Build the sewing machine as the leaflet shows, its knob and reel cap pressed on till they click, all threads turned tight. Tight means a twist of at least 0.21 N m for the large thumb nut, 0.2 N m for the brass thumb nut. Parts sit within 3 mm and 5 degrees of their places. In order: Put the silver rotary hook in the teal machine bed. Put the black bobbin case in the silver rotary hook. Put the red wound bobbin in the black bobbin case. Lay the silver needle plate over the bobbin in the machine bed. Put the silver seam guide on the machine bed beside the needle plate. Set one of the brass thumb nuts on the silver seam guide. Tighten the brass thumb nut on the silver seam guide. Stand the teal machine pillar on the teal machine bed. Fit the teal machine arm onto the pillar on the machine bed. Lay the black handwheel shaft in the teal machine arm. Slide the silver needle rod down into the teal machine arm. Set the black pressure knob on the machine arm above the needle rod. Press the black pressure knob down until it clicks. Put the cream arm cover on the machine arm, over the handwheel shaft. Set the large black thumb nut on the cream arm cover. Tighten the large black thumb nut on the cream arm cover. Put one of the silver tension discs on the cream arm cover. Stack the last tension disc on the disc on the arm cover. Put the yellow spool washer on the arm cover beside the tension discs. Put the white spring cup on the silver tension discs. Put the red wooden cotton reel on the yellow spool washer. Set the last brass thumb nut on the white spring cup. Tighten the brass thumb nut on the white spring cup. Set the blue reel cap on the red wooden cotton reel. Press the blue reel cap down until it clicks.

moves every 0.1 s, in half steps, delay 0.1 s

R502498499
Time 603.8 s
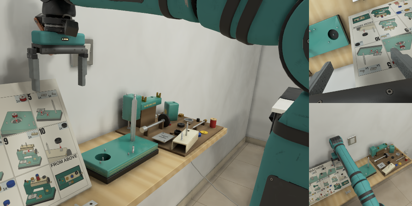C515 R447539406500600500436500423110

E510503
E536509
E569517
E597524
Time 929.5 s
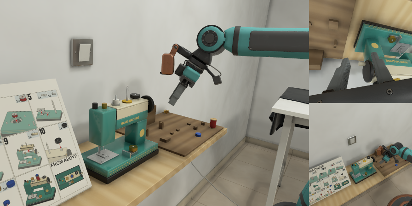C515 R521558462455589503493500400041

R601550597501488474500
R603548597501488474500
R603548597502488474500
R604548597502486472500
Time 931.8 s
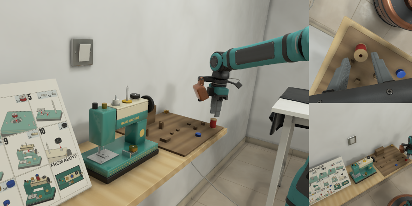C515 R573586526500600500517500402041

hold
hold
R500508498
R500522498
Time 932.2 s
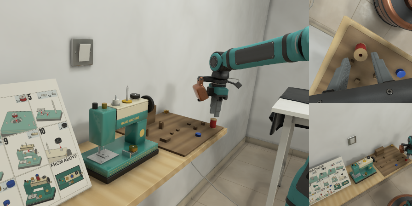C515 R572586526500600500517500402041

R500534498
R500540498
R500538498
R500530498
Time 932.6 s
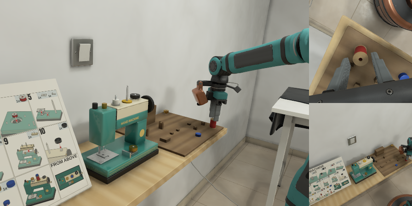C515 R572592525500600500517500402041

R500518498
hold
hold
hold
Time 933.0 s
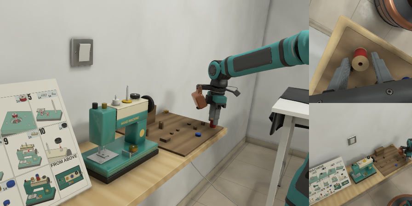C515 R572595525500600500517500402041

R502498498500500500477
hold
hold
hold
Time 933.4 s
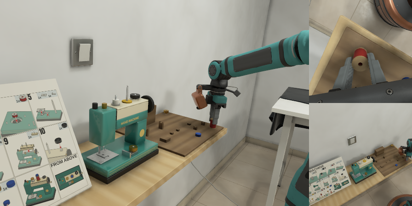C515 R572595525500600500517500402027

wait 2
R500482498
R495464495
R479444480
R460430462500498500500
R441424443
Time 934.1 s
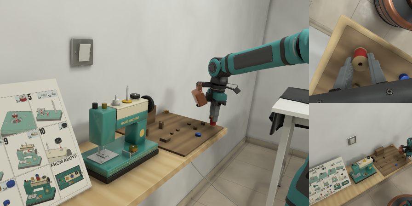C515 R571589524500600500517500402027

R426422428
R417426420500498500500
R412430417498496502500
R410430416
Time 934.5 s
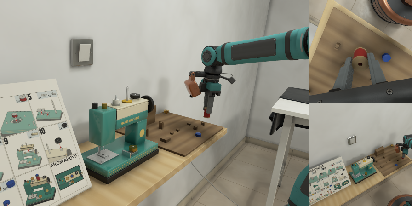C515 R559577513501600501519501402027

R411432414498496502500
R409432413
R410432412500496502500
R410432414
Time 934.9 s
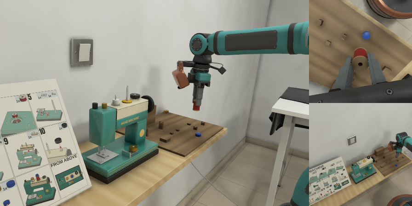C515 R544566499500600500521500402027

R410432413500496502500
R410434415
R409434414498496500500
R409434413
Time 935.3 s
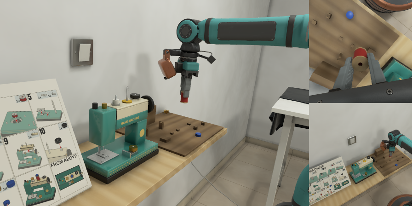C515 R529555486500600501522501403027

R407434413
R407432414500498502500
R410432414500496502500
R410432414
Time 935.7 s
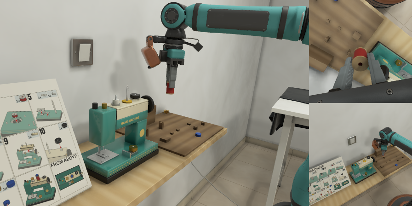C515 R516546474500600501524501403027

R410434414498496500500
R408434415
R409436414498496499500
R413440417
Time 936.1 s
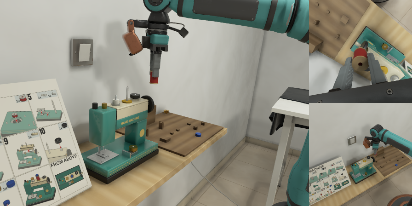C515 R501535460500600501526501403027

R420448422
R434464438
R451480453
R472492473
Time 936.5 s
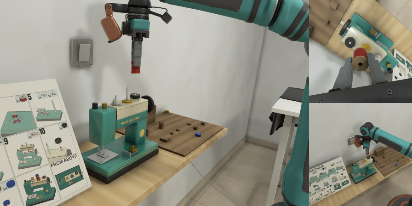C515 R486526446501600500527500404027

R489496487
hold
hold
hold
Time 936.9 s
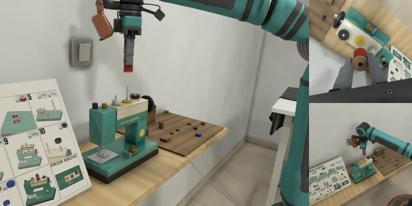C515 R483526444500600500527500404027

hold
hold
R504498501
R506498502
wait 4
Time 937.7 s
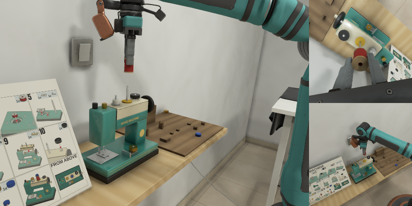C515 R484526444500600500527500404027

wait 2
R504514501
R502532501
R502544501
R502546501501500502500
R502542501
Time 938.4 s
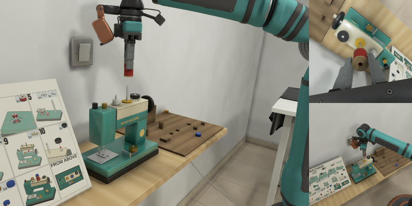C515 R484530444500600500527500404027

R504532501
R502526501
R502520501
R502514501
